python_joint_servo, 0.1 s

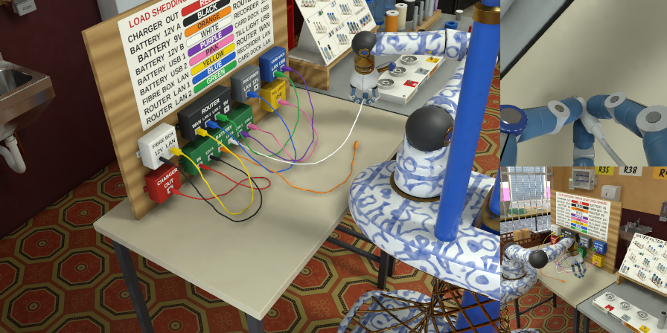R joints 99 78 97 124 82 -92 96, 378 -309 97, 11 -35 -93, -31 88 -36, 7, tips 0 -10 144, 11 5 145, -10 6 145. Torso joints 556. Base. Camera -273 1089 975, 52 -61 -60, -80 -60 -8
arm.servo_j([1.731, 1.367, 1.688, 2.167, 1.438, -1.602, 1.680])
arm.gripper.move(0.007)
arm.move_thumb(0.000, -0.010, 0.144)
arm.move_index(0.011, 0.005, 0.145)
arm.move_middle(-0.010, 0.006, 0.145)
torso.move(0.556)
base.move(0.000, 0.000, 0.000)

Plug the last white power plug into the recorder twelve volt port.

arm.servo_j([1.717, 1.318, 1.776, 2.250, 1.463, -1.607, 1.582])
arm.gripper.move(0.004)
arm.move_thumb(0.000, 0.001, 0.138)
arm.move_index(-0.014, -0.004, 0.128)
arm.move_middle(0.014, -0.003, 0.129)
